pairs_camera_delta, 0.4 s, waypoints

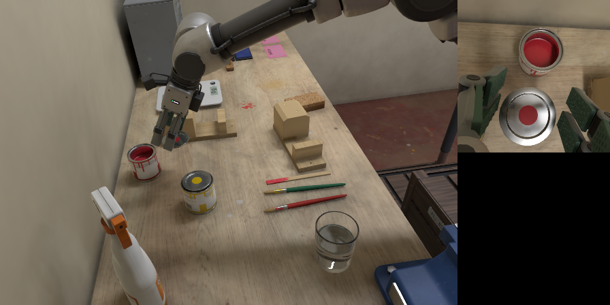R -143 -49 843, -34 69 64, 17 -63 76, 70. Camera 608, -9 -78 -62

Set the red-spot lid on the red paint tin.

position x=-75 y=+8 z=+23 rotation rx=+0.0 ry=+0.0 rz=-0.1 grip=-6
